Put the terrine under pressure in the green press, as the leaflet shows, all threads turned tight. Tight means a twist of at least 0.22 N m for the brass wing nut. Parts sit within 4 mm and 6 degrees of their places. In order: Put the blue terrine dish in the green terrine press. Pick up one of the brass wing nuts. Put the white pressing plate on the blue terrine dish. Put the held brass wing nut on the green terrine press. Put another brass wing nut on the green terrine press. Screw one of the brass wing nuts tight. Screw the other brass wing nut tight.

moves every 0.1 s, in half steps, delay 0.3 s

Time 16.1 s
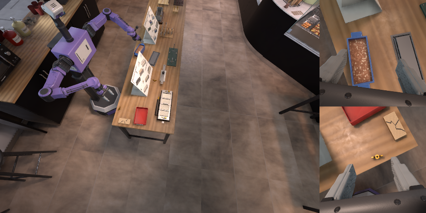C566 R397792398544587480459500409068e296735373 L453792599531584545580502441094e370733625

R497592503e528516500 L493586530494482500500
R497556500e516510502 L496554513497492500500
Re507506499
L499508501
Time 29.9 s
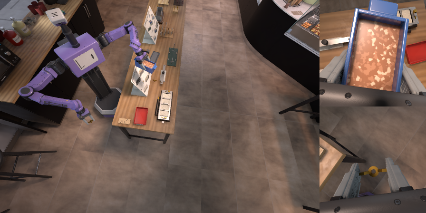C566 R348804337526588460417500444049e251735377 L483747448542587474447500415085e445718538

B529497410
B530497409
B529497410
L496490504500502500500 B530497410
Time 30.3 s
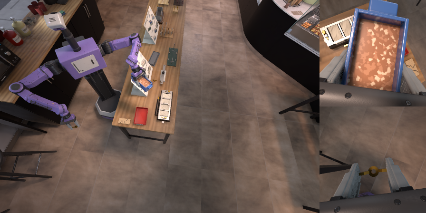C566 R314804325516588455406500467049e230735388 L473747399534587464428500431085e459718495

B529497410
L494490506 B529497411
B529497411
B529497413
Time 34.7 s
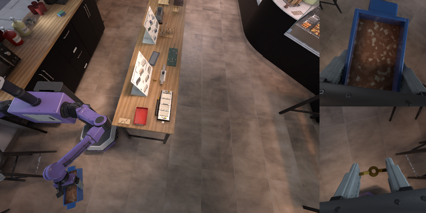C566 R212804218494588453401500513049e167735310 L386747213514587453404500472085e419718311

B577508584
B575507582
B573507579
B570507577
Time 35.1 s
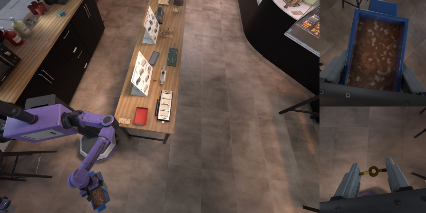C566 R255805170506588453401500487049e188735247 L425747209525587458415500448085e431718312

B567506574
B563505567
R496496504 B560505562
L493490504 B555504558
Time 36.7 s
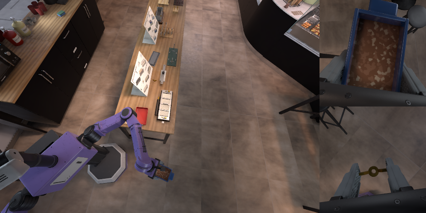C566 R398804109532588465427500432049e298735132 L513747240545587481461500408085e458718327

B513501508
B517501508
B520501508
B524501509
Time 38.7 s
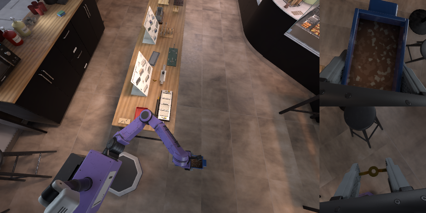C566 R496804097541588476449500414049e394735092 L569746256549587494489500401085e492718324

B572502546
B574502546
B575503549
B576503549
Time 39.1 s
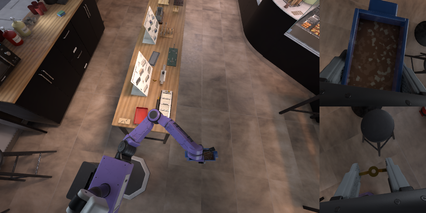C566 R543804101544588481461500408049e448735082 L594747269549587501502500400085e510718326

B578503548
B579503548
B580504551
B581504551
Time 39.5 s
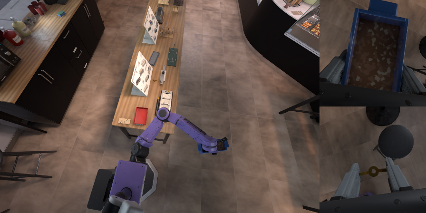C566 R582804110546588487472500404049e485735080 L613747282549587507514500401085e521718329

B581504550
B581504548
B582504550
B582504549
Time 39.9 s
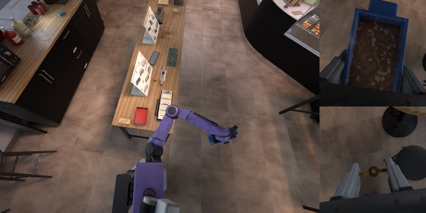C566 R633804130547588494488500401049e549735085 L637747304547587514529500404085e541718337

B582504549
B581504549
B581504549
B580504549
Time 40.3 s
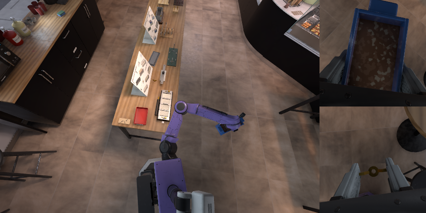C566 R677804154548588501502500400049e599735097 L655747327545587521543500410085e556718346

B579504548
B578504547
B577504546
B576503545
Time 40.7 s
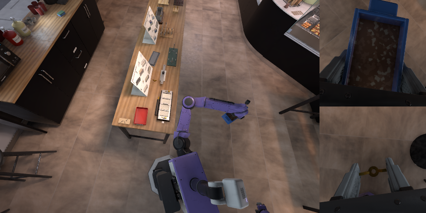C566 R711804180547588507515500401049e636735111 L668747349542587526554500416085e566718353

B574503545
B573503544
B571503544
B569503542
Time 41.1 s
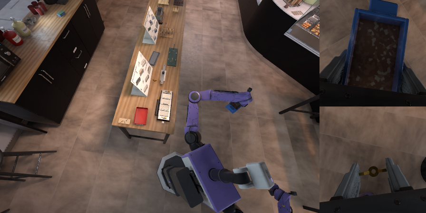C566 R745804213546588513528500404049e679735135 L680747375538587532565500424085e577718365

B567503541
B565503539
B562503537
B559503536
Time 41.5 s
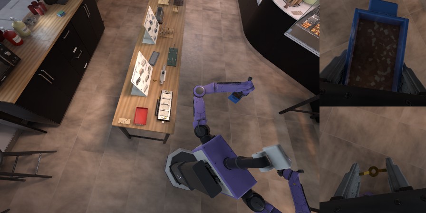C566 R775804251543588519541500409049e725735168 L687747403533587537575500434085e588718380

B557502534
B554502531
L497490494 B552502530
B549502528
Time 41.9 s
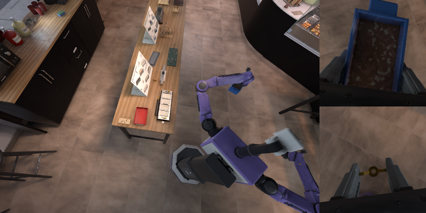C566 R794804284541588524551500414049e753735195 L690747425528587540582500442085e594718391

B546502525
B542501523
B539501521
B535501519
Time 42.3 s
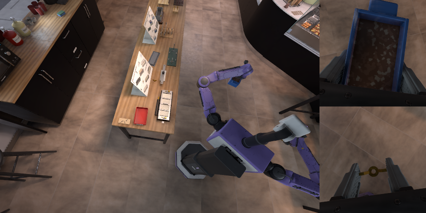C566 R807804313539588528559500419049e774735220 L691747443525587542587500450085e598718400

B532501518
R499498493 L499490493 B529501515
B525501512
B522500510
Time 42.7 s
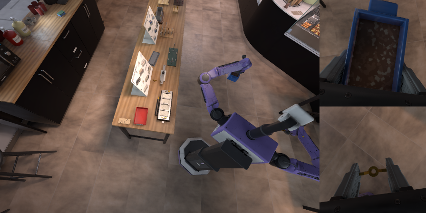C566 R814804332537588530564500423049e785735234 L690747456522587544589500455085e600718406

B518500508
B514500507
B510500506
B507500505
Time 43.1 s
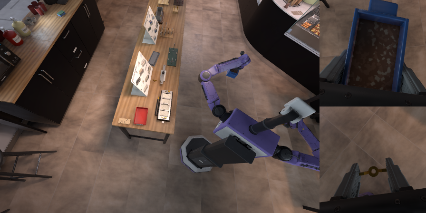C566 R820804348535588532567500426049e795735250 L690747466520587545591500459085e603718413

hold
B503500504
B507500506
B513500510
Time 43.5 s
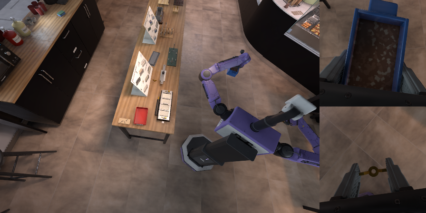C566 R821804353535588532568500427049e797735254 L691747469520587545592500461085e603718414

B519500512
B525501515
R501500501 B530501517
B536501519
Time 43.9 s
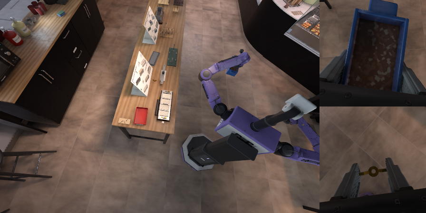C566 R822804358534588533570500428049e801735261 L689746471519587546593500463085e603718416

B541501521
R500500500 B547501527
L499494499 B551501530
B556501533
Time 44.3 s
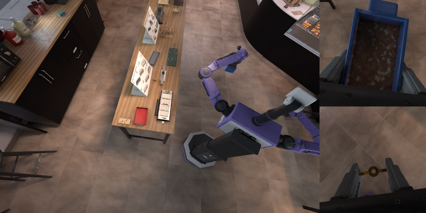C566 R825804375533588535573500432049e809735274 L687747481516587546594500467085e604718421

B560502537
B564502541
R499498499 B567502542
B570503543
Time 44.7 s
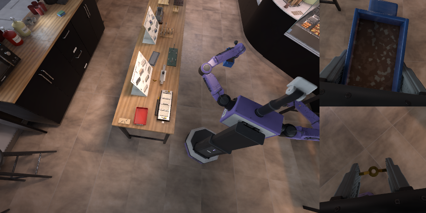C566 R830804405530588537579500438049e822735303 L683746499512587548597500475085e605718432

B572503547
B575503548
B577503547
B578504550
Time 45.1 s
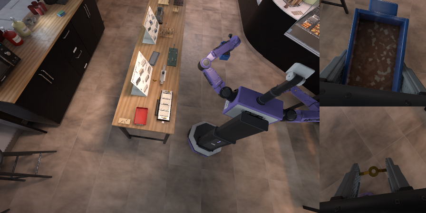C566 R832804446525588541585500448049e836735344 L675746521507587549599500487085e605718445

B578504551
B579504549
B579504548
B579504549
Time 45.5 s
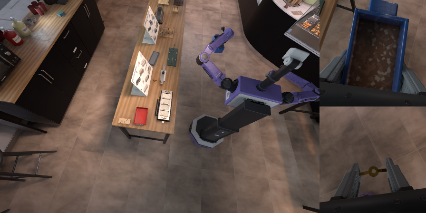C566 R828804493519588544592500460049e846735392 L661747546500587549600500501085e603718461

B577504548
B576503546
B574503545
B571503544
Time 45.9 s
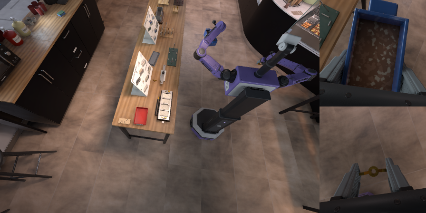C566 R815804546512588546597500476049e849735456 L642747571492587548599500517085e598718480

B568503544
B565503541
B562503538
B558502534
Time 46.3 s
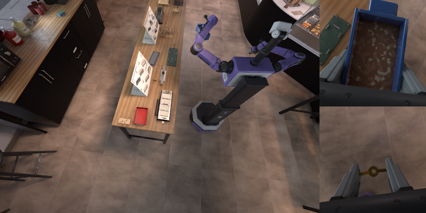C566 R798804588506588547599500489049e844735502 L623747590485587547595500530085e592718493

B553502531
B548502529
L504490493 B543501526
B539501521
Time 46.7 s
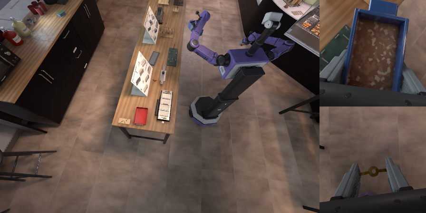C566 R780804621501588547600500500049e835735539 L606747604481587545592500540085e585718504

B533501518
R504498496 L506490494 B527501516
L506490494 B521500510
B516500507
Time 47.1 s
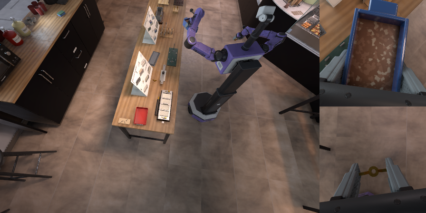C566 R766804640497588547600500507049e829735559 L594747611477587544589500547085e582718509

R506496494 B510500505
B504500505
B503500509
B506500519
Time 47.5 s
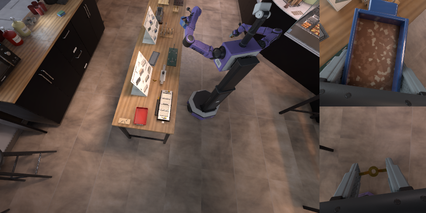C566 R758804651495588547599500510049e824735572 L587747616476587543587500550085e579718514

L502490493 B512501531
R496500501 B516501541
L494496500 B521501550
B525501557
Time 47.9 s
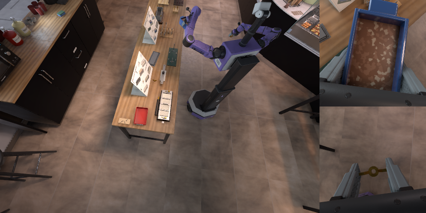C566 R753804655493588547599500514049e819735581 L583746614474587542585500553085e577718510

B528502566
R500498497 L503492494 B530502572
B532502577
B533503580
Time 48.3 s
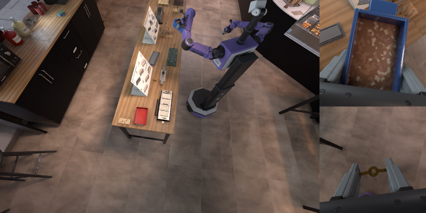C566 R729804667487588546596500527049e806735600 L566747604469587538577500563085e574718501

L501492496 B534503584
L503492494 B534503583
B533503579
B531503576
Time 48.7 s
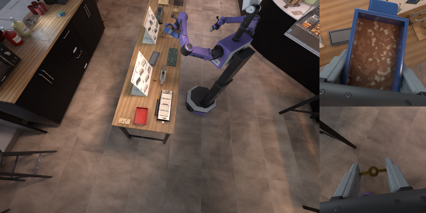C566 R680804680476588541587500550049e767735638 L539747578460587529559500581085e572718478

B529502571
L507490499 B526502563
B523502555
B519501546
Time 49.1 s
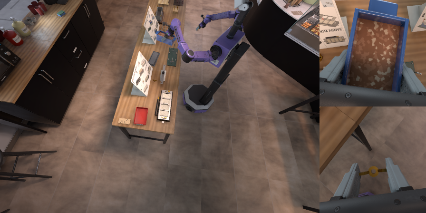C566 R640804681469588536575500566049e739735655 L521747553456587521542500591085e574718464

R506498500 B514501534
R507498502 L508490503 B509501524
B505501513
R510496502 L510488504
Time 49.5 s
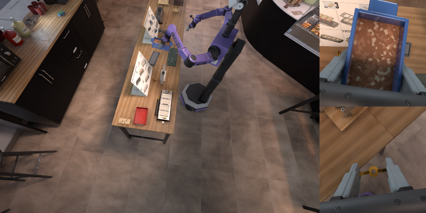C566 R605804676463588530562499578049e706735668 L511747529453587513525500597085e579718450

hold
hold
hold
hold
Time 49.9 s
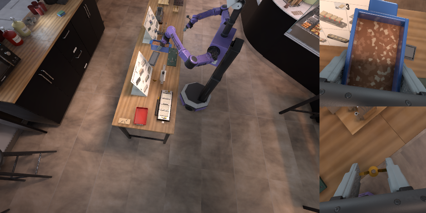C566 R600804675462588529560500580049e702735669 L509747525452587511522500597085e579718449

hold
L506492500
R504500501
hold
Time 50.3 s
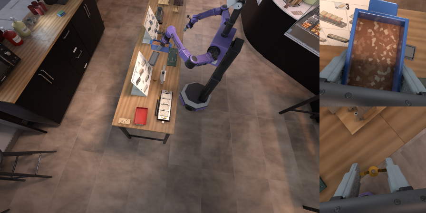C566 R600804675462588529560500580049e702735669 L510747525452587511522500598085e579718449

hold
hold
L518504519500510500500 B500500500
L533518543500520500500
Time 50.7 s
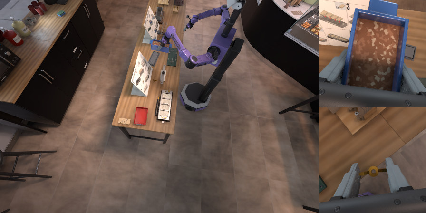C566 R600804675462588529560500580049e702735669 L510747525452587511522500598085e579718449

L553534571500532500500
L564544591500540500500
L572552603500544500500
L576556607500548500500
L579558607500548500500
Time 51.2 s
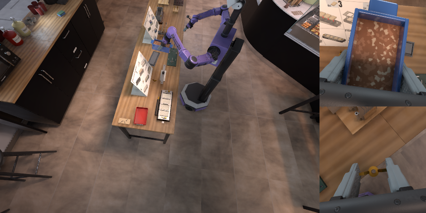C566 R600804674462588529560500580049e702735669 L513750530453587515530500595085e579718449

L582558604500550500500
L585558601500550500500
L588556596500550500500
L592556592500548500500
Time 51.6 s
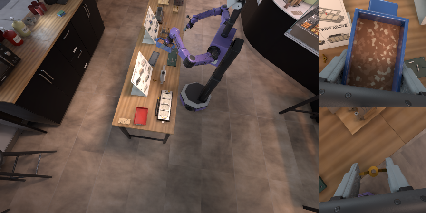C566 R600804675462588529560500580049e702735669 L524760546458587526553500585085e576720453

L595558586500548500500
L601558580500548500500
L604558575500550500500e478524546
L607558569500550500500
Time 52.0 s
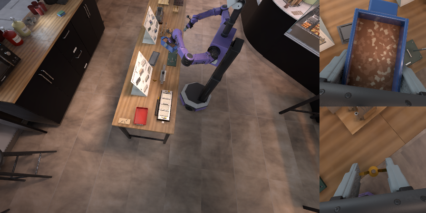C566 R600804675462588529560500580049e702735669 L537770562466587536574500568085e572721460

L612558564500550500500
L617558559500550500500
L621558555500550500500
L622558551500548500500
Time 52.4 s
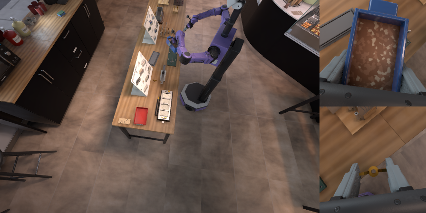C566 R600804675462588529560500580049e702735669 L555782576479587545590500543085e568726469

L622558548499548499500
L621556547499548499500
L615554544500546500500
L599544535500540500500
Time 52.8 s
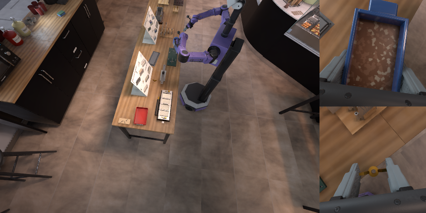C566 R600804675462588529560500580049e702735669 L573793586491587549599500517085e565730479

L577532525500530500500
L548516515500518500500
hold
hold
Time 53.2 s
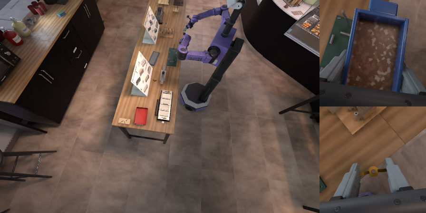C566 R600804675462588529560500580049e702735669 L590802593504587549600500493085e564733489

L503494497
hold
hold
hold
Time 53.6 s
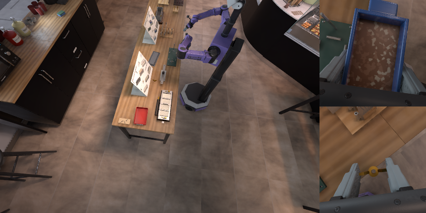C566 R600804675462588529560500580049e702735669 L595804594506587549599500487085e564734491

hold
L500494497
L499494496
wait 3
L477506497
L452518497
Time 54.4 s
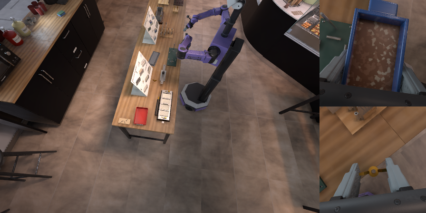C566 R600804675462588529560500580049e702735669 L594804594506587549599500487085e564734491

L424532496499502501500
L411538495
L408540495
L410538493501500501500
L414536495
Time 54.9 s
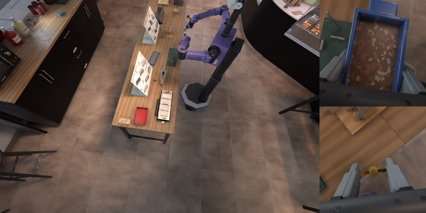C566 R600804675462588529560500580049e702735669 L587808594507587549599500486085e564737489

L419534495
L428536495
L436538495500500503500
L452542497
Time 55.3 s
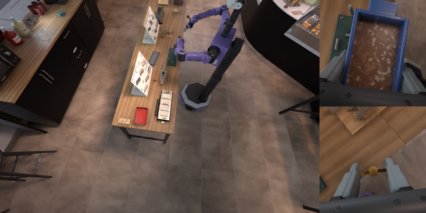C566 R600804675462588529560500580049e702735669 L574815594507587549599500486085e564740487

L466544497
L483544497
L493542496
L500538497
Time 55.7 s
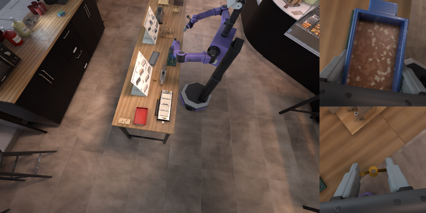C566 R600804675462588529560500580049e702735669 L563822594506587549599501486085e564744488

L501532496
L503526497
L500520497
L501512499
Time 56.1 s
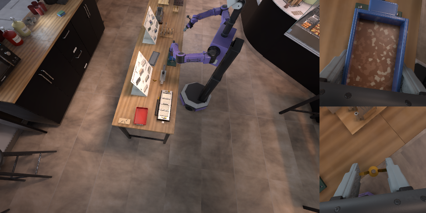C566 R600804675462588529560500580049e702735669 L560830594506587549599501486085e564749490

hold
hold
hold
L501502499500500500510
